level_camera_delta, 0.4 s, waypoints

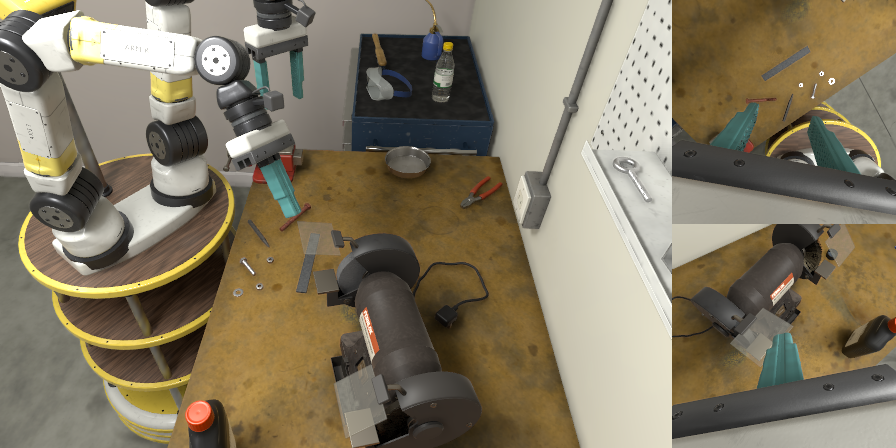R -81 561 635, 39 80 -46, -49 -24 -84, 0. L -112 499 908, 1 100 -6, -80 -3 -60, 64. Camera 930, 0 68 73, 100 1 0

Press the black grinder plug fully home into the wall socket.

R457478495500500500500 L583553472492528502501
